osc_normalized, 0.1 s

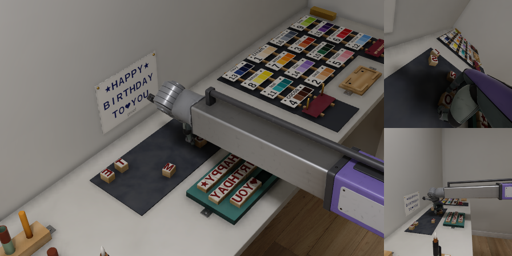R 874 -35 828, 0 0 -100, 7 -100 0, 17, tips 15 22 121, 15 73 123, 6 36 87, -8 32 78, -18 32 70. Base. Camera 82 682 1743, 58 -51 -64, -67 -74 -2

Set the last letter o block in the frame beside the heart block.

[0.000, 0.000, 0.000, 0.000, 0.000, 0.000, 0.70, 0.001, 0.024, 0.000, -0.002, -0.015, 0.000, 0.000, 0.000, 0.000, 0.000, 0.000, 0.000, 0.000, 0.000, 0.000, 0.000, 0.000, 0.000]
